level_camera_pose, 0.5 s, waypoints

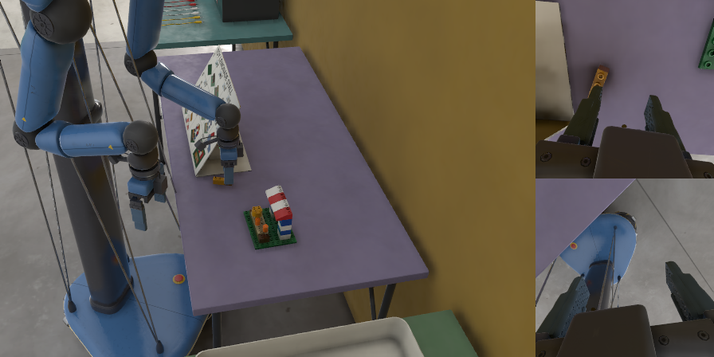R -248 945 975, 0 100 0, -29 0 -96, 94. L -80 1134 1349, 0 100 1, 12 1 -99, 53. Base. Camera 1969, 3 65 76, 100 -4 0
R438736494500600500471500404094 L480784587500600501512501401053 B500500500

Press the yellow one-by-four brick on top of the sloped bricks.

L475789594500600501490501400053
